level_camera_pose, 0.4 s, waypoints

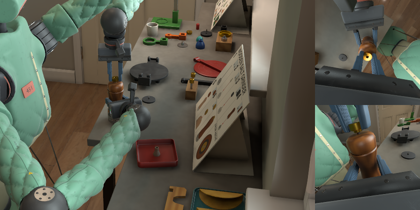R -132 936 1633, -41 19 89, 91 0 41, 48. L -131 845 1633, 0 100 0, -100 0 -7, 22. Camera 1020, 1 50 86, 100 -2 0
R467734658459519589591500541048 L467711658500600500400500493022

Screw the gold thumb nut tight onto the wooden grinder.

R467734658459519589591500541038 L467712658500600500434500575015
